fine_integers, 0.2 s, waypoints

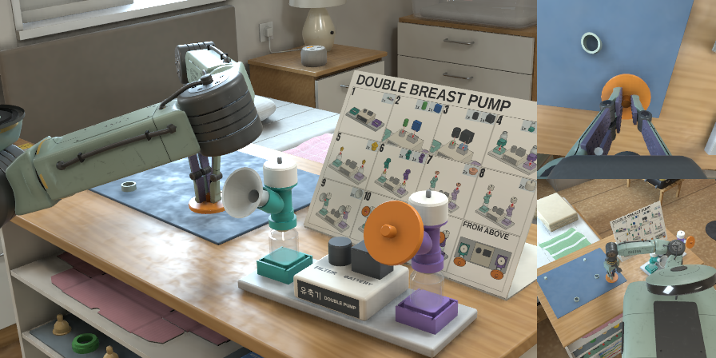R 558 277 65, 2 2 -100, 67 -74 0, 13. Base. Camera 478 -1176 634, 12 93 -35, 99 -15 -5
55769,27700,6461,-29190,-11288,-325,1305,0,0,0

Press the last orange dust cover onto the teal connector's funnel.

54578,24749,10753,-28437,-11305,-1905,606,6,3,4
